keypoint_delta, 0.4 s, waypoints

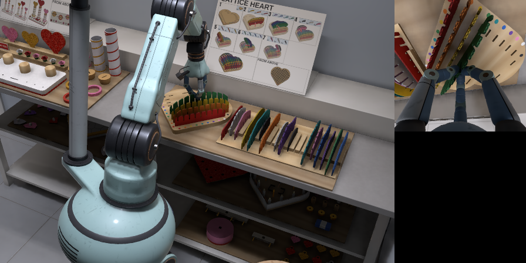R 4 1028 1548, 3 100 -6, -32 7 94, 1, tips 0 -10 146, 6 5 145, -6 5 145. Base. Camera 1906, 0 61 79, 100 0 0

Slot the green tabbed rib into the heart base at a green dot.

R500507500498500504501500496t500511495i489492492m510493493 B500500500
